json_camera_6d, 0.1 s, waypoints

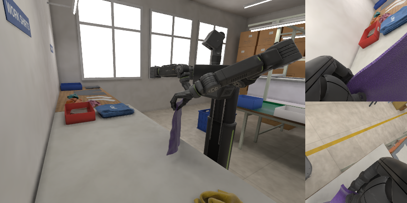R 219 -10 968, -25 89 37, 67 44 -60, 0, tips 14 35 104, 18 46 106, 3 43 105, -11 39 103, -23 40 92. L 122 34 747, -29 89 36, 84 42 -36, 0, tips 14 -35 103, 17 -47 105, 3 -48 104, -10 -43 102, -23 -45 92. Base. Camera 514, 3 -97 -24
{"right": {"position": [0.219, -0.010, 0.968], "rotation": [0.699, -0.093, 0.709, 0.668, 0.438, -0.601], "gripper": 0.000, "thumb": [0.014, 0.035, 0.104], "index": [0.018, 0.046, 0.106], "middle": [0.003, 0.043, 0.105], "ring": [-0.011, 0.039, 0.103], "little": [-0.023, 0.040, 0.092]}, "left": {"position": [0.122, 0.034, 0.747], "rotation": [0.468, -0.197, 0.861, 0.836, 0.415, -0.359], "gripper": 0.000, "thumb": [0.014, -0.035, 0.103], "index": [0.017, -0.047, 0.105], "middle": [0.003, -0.048, 0.104], "ring": [-0.010, -0.043, 0.102], "little": [-0.023, -0.045, 0.092]}, "base": [0.000, 0.000, 0.000]}

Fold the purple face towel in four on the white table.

{"right": {"position": [0.249, -0.017, 0.969], "rotation": [0.679, -0.150, 0.718, 0.697, 0.439, -0.567], "gripper": 0.000, "thumb": [0.015, 0.053, 0.095], "index": [0.017, 0.033, 0.100], "middle": [0.003, 0.038, 0.102], "ring": [-0.011, 0.040, 0.103], "little": [-0.024, 0.041, 0.092]}, "left": {"position": [0.138, 0.032, 0.754], "rotation": [0.525, -0.191, 0.829, 0.810, 0.411, -0.419], "gripper": 0.000, "thumb": [0.015, -0.050, 0.096], "index": [0.017, -0.039, 0.101], "middle": [0.004, -0.045, 0.103], "ring": [-0.010, -0.044, 0.102], "little": [-0.023, -0.045, 0.092]}, "base": [0.000, 0.000, 0.000]}
